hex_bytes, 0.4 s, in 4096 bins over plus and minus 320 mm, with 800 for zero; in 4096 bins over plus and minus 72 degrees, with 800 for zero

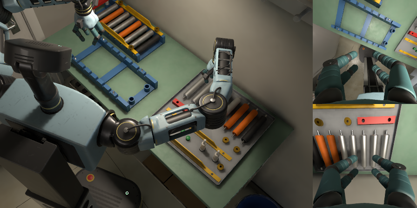R 254 1103 799, 0 100 0, -72 0 69, 32, tips 19 -24 131, 19 24 131, -19 24 131, -19 -24 131. L -256 912 875, 0 100 0, 93 0 -38, 32, tips 19 24 131, 19 -24 130, -19 -24 130, -19 24 131. Base. Camera 1264, 0 85 53, 100 0 0

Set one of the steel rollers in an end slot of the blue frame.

8027F4998800800800B6A800800800800800800800800800800800800800800800800800800B49800800800800800800800800800800800800800800800
